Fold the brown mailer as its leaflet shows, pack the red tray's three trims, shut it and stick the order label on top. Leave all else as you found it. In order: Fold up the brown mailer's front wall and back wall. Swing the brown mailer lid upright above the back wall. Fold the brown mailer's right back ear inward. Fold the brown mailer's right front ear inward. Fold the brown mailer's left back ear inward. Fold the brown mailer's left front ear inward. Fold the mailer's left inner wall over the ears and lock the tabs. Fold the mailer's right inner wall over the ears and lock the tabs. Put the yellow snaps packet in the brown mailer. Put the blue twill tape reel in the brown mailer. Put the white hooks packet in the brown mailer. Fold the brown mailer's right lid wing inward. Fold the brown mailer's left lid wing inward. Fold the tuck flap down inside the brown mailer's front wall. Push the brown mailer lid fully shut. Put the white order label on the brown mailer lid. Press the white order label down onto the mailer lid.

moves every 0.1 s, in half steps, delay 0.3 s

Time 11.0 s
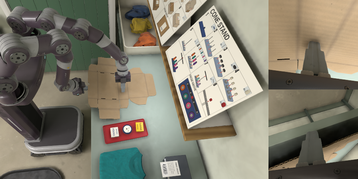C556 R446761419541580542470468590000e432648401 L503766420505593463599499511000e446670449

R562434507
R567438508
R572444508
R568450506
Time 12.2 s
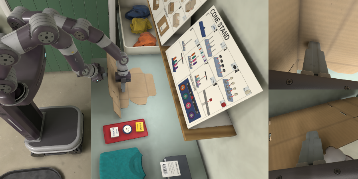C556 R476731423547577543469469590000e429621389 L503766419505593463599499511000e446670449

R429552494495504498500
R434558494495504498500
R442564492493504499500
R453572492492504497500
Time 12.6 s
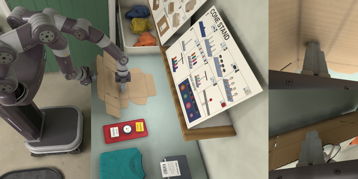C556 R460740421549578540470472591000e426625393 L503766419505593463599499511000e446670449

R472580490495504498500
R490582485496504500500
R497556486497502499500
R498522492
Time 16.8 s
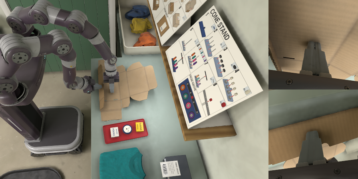C556 R466761421561572534470481593000e432650403 L485767418505593463599499511000e442657447

R470476498
R461468493500500504500
R461462491499500507500
R466458486499500507500
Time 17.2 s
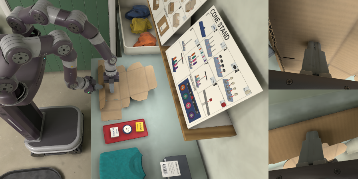C556 R466760421560572534470481594000e433650403 L485767418505593463599499511000e442657447

R471456483500500504500
R492458459511502508500
R520460429526504511510 L497512499500498500510
R535462415533506512507 L497502499499482498500
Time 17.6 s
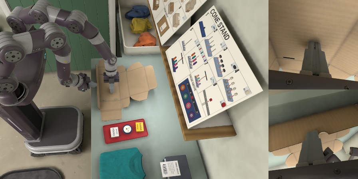C556 R458752419557575533471480594000e428641402 L485767418505593463599499511000e442657447

R542464415535506511516 L496490502495462496513
R552468422536506513500 L496478505503454496500
R560474429536506513520 L496468509514454502509
R569484438535506511500 L494474510519454506500
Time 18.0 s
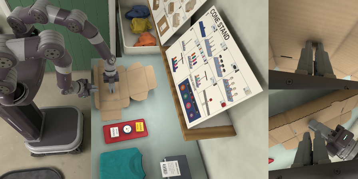C556 R463743404552572546477460589005e433633382 L485766418510592462598498521019e442656447

R580492445535506511519 L497482515519454506508
R577498458531506511500 L497488517518458504500
R568500470527506509500 L496492518514464502500
R562500477524506508516 L494494519511466499509
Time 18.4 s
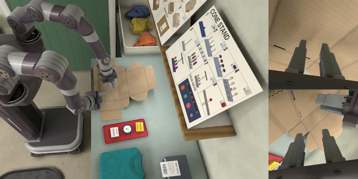C556 R478738389548562562486435575050e439633357 L484761420519595477584496554036e439647443

R555502490523504506500 L494494519503470496500
R552506500522504507500 L495496516494474492500
R552508505522504507500 L497496515492476488500
R556510507522506507512 L497496520491476487508
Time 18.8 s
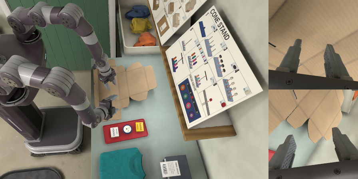C556 R494739382546552572495420560071e445642347 L484760423523597491567491574045e439642438

R558514513522506507500 L495498521489474488500
R559516519523506506500 L494498519486474487500
R567520522526506507511e512544505 L493498522488470486509e395548536
R581524526530506510500 L490500525491462482500
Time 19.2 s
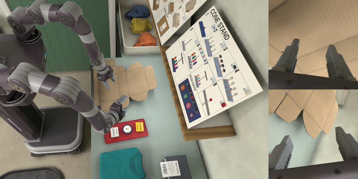C556 R507742383545542579502411546083e450654345 L483759427533594491550491586053e438640439

R578524530531506509500 L475500526488452477509
R537510519517506503500 L462508535486444473500
R506498508506504499500 L466512538488444472509
Re493508504 L477514530490454476500
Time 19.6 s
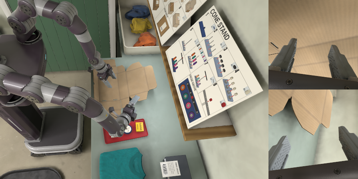C556 R523747387544529585511404528094e455673347 L485758430545589493531492595071e432643442

Re497504504 L487518522493466481500
L491526514496482488500
L496526505498494496500
L496520500
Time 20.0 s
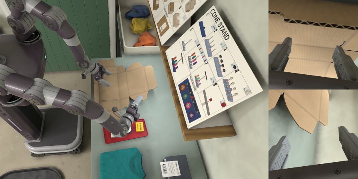C556 R526748388546525585512403523094e454682349 L479761436562579506492499600080e418650442

L496514500
L496512502
L496516502
hold
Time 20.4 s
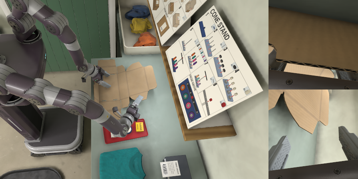C556 R526748388546525585512403523094e454682349 L479765437564577508486500599080e419656441

hold
hold
hold
hold
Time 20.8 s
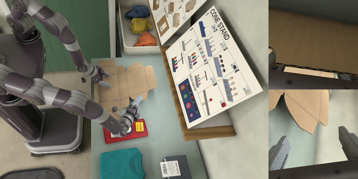C556 R526748388546525585512403522094e454682349 L479765437565576509486500599080e419657441

hold
R499496503
hold
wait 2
R513520520
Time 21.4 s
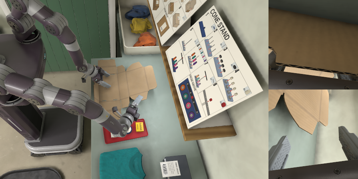C556 R526748388546525585512403523094e454682349 L479765437565576509486500599080e419657441

R525538539
R521532550
R513514556
R509504561
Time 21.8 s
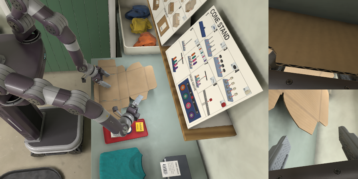C556 R527749390546525585512403523094e454685351 L479765437565576509486500599080e419657441

R507500562
R506500560
R503496555
R497470533504498498500
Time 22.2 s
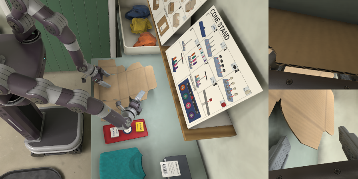C556 R530754402546525585512403523094e453693358 L479765437565576509486500599080e419657441

R488442508508496494500
R476428497507490483500
R461428498502484474500
R443436498497478468500
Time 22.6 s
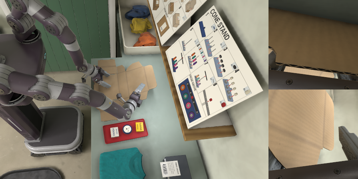C556 R530751413546524586511403522094e454689365 L479765437565576509486500599080e419657441

R427446497494472462500
R421460495492468459500
R419474495490466458500
R420490494490464458500
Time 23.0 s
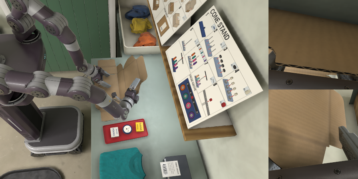C556 R523738412541516590495402519094e457674362 L479765437565576509486500599080e419657441

R422502493492464459500
R428514492492466459500
R433520492492466459500
R437526492492468457500
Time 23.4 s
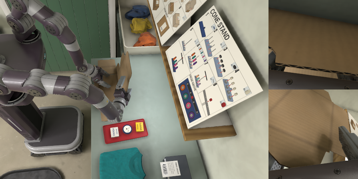C556 R504731411522511597456412519094e456666358 L479765437565576509486500599080e419657441

R442530492493472456500
R444534493492476454500
R450538494492480454500
R455540496491484455500
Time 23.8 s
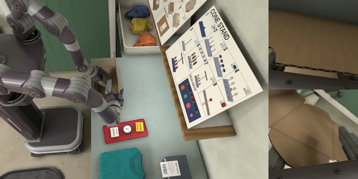C556 R489735408501512599426433509094e456668355 L479765437565576509486500599080e419657441

R464536496490488463500
R498504501496498497500
R531472504506508538500
R549460504507514553500
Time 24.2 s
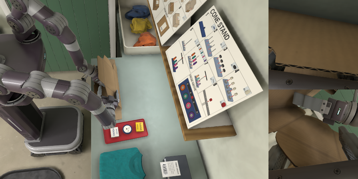C556 R478743406491518598407464499094e456670354 L479765437565576509486500599080e419657441

R555462501504518556500
R559468497501520555500
R563474490501520554500
R564482485501522554500
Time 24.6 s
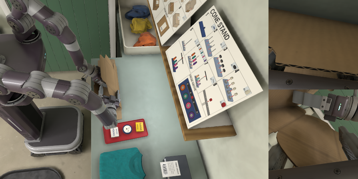C556 R483740406492516598414450501094e456670354 L479765437565576509486500599080e419657441

R566490480501522554500
R571498463500524552500
R574508446497526551500
R568516436495524547500
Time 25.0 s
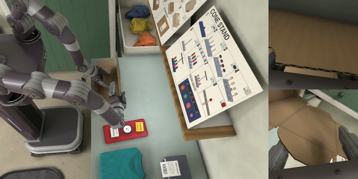C556 R496735405500515599443419512094e456671354 L479765437565576509486500599080e419657441

R559524431493522544460
R534546435481520537460
R504570446465516529460
R490586471456510520460
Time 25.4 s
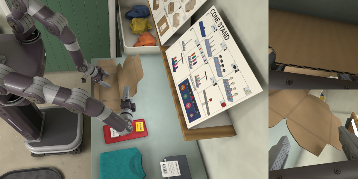C556 R511737394509520597480404522094e454682349 L479765437564576509486500599080e419657441

R486590498454506515460
R490562507466502508480
R496522505
hold
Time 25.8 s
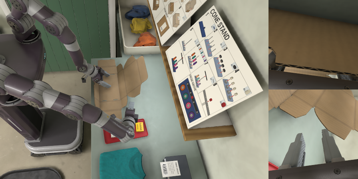C556 R514752383512544589505410544020e452687347 L479765437565576509486500599080e419657441

hold
R496518527500496500500
R489534553500494500500
R477526552497498499500
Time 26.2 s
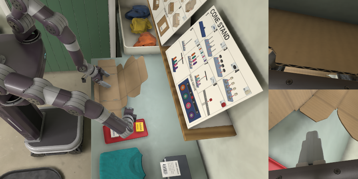C556 R512760384511557581508418557000e454684349 L479765437565576509486500599080e419657441

R466508540496504500500
R458490519492512502500
R450480508487516505500
R448478513483520506500
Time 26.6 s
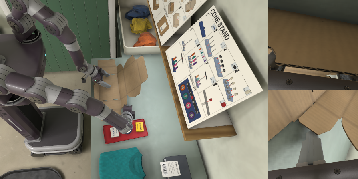C556 R511765391509558581507418557000e454685354 L479765437565576509486500599080e419657441

R450476521485520506500
R457480534485520506500
R464486543485518506500
R475494551488518506500
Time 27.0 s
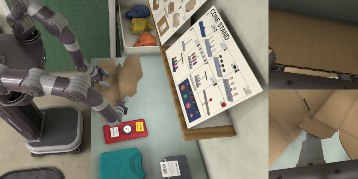C556 R500761395518565574515424563000e456663356 L479765437565576509486500599080e419657441

R485502555488516506500
R497512555492510506500
R510518554497506504500
R519520542498504501500
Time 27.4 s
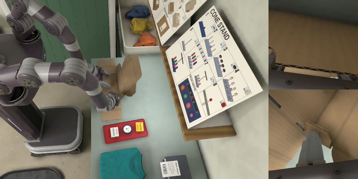C556 R492758403527573563528432568000e454650367 L479765437565576509486500599080e419657441

R522518529
R513512516
R502502499
R489484465504496498500
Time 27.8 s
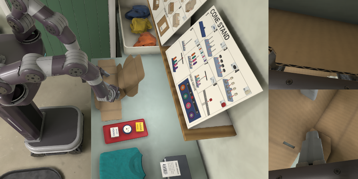C556 R493761413528577558534436569000e453652378 L479765437565576509486500599080e419657441

R480472431505492497500
R492478414510482493500
R500490412511474490500
R476500418499476485500
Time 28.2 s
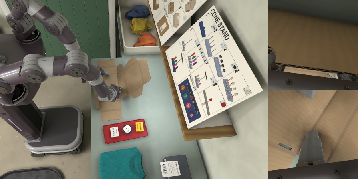C556 R494761413528576558533435569000e454653376 L479765437565576509486500599080e419657441

R445504427487480480500
R428506438481482476500
R422508441480482474500
R418510450479482477500
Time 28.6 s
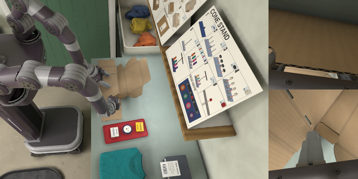C556 R491759394524571566516430570000e454652359 L479765437564576509486500599080e419657441

R413514462479482477500
R410518479478482475500
R414518499478482475500
R443520538478482475500
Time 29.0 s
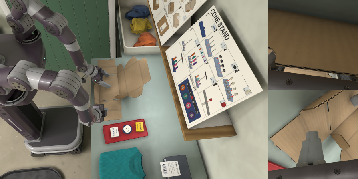C556 R475760381530574560493439579000e450648348 L479765437565576509486500599080e419657441

R481518568479484477500
R517504554486490485500
R543486527495496496500
R554478517
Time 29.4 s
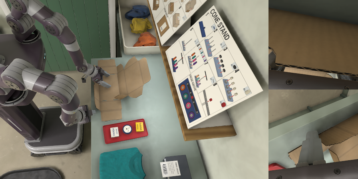C556 R458764381538576553471456585000e447652348 L479765437565576509486500599080e419657441

R555478519
R548480532
R539484545
R526492554
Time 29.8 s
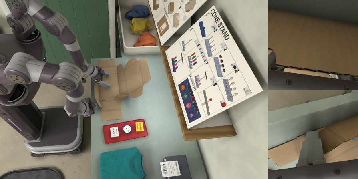C556 R464763389541577550464463586000e449650360 L479765437565576509486500599080e419657441

R512498559
R496504558
R482508552
R470512542
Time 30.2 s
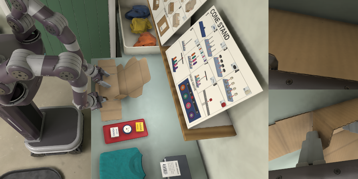C556 R473760398540577550464463586000e449646370 L479765437565576509486500599080e419657441

R468514530
R480508515
hold
hold
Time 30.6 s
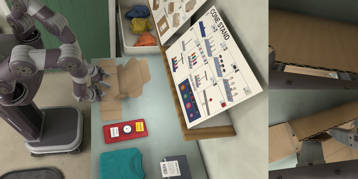C556 R471761409541577550465463586000e447648381 L479765437565576509486500599080e419657441

R500500500
hold
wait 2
R501502502
hold
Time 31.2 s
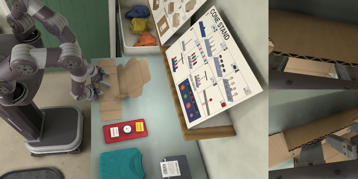C556 R467762411541577550464463586000e447649383 L479765437565576509486500599080e419657441

R500500500
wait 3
R521490462
R539482426499498498500
R530480422495486498500
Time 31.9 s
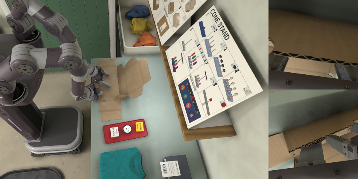C556 R467763411541577550464463586000e447649383 L479765437565576509486500599080e419657441

R515480436489472497500 L497512504497502504500
R511478465485460492500 L500490513487496509500
R516474487482454491500 L504466525473490514465
R513476500480456492500 L506462529466488513500
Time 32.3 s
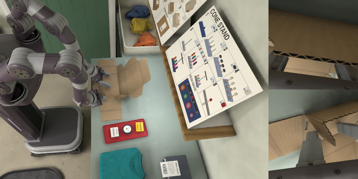C556 R473760401540576550462464585000e449646370 L479765437565576509486500599080e419657441

R509478500483460493500 L500476527464488514500e484482553
R509478500486464494500e501490502 L499486525467488515479e505484545
R513480498486464494500 L501492529467486515500
R513480498485462492500 L501494529465486516500
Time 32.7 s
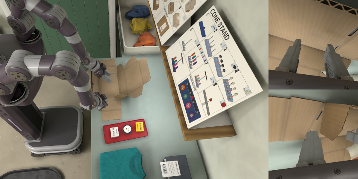C556 R476755394529580552436476573000e448639365 L480761441560580501481513597046e416651449

R514480502483458493511 L500500527461484516486
R513480504482452491500 L498508530455482518500
R512482510481450489540 L495514534452482520497
R512488519479448490500 L495514534452482520500
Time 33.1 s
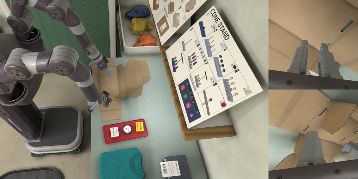C556 R479750394517586549414489550000e447635366 L480758448551585483467537587024e422646459

R510494524480448492540 L496520527464486514495
R509498527480450492540 L497530513483494506500
R508498520485460492517 L498528501
L499520498
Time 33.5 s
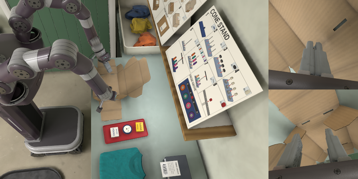C556 R483747396506591540401500514046e447632371 L480761455543581459450559563004e433648475

L499510498
R497500499500500500500 L499508498
hold
hold
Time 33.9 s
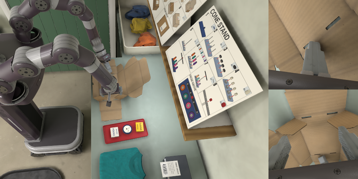C556 R485746400501595531401505486093e447633377 L479767457542578454446562557000e435655479

L499508498
R498506501
R496516505
R496522505500498500500
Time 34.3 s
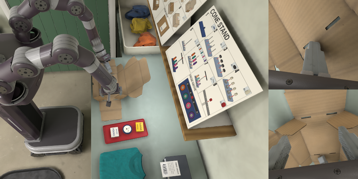C556 R484747400501595531401505486093e447633377 L479767457542578454447562557000e435655479

R496522502
R496520502
R494520501499500498500
R489524501499500498475
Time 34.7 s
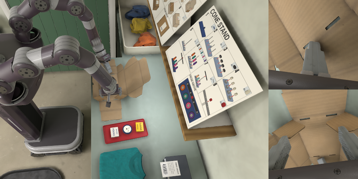C556 R484750401500595531401505485093e448635378 L479767457542578454447562557000e435655479

R484528499499500498500
R487530500499500498472
R490530503
R495526503499500503487
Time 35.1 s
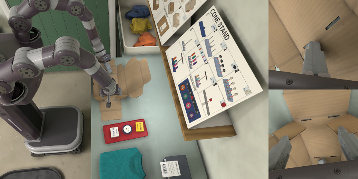C556 R484751401503595532401508485077e449636378 L479767457542578454447562557000e435656479

R494530501499498507500
R496526502498500510490 L501492506500496500500
R496532502498500514500 L504464521498490496500
R498526501497500513492 L510442537494482492500
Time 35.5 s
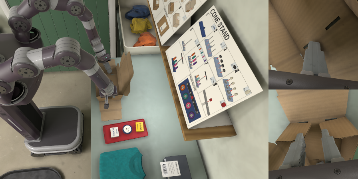C556 R482754401504595532401509486031e449638378 L479767457542578454447562557000e435656479

R498526501 L514440549490474489500
R498518501 L517444554488470486500
L518444558487468484500
R500516500 L514458545492476488500
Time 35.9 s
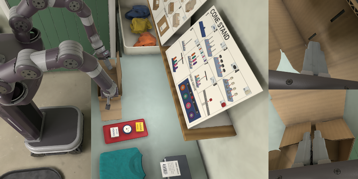C556 R481757401496595531401500485006e451641378 L480760462548576456445566551000e433650482

L508480520497488495500
R500516500498500501505
R500516500498500501505
R500516500499500498505
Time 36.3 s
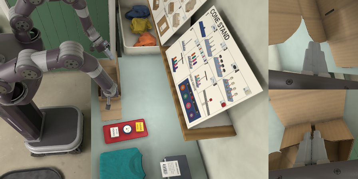C556 R481757401495595531401500485005e451642378 L483749473563567461443574534000e427644487

R500516500499500498504
R500516500498500501504
R501516502498500501504
R501516502500500500504
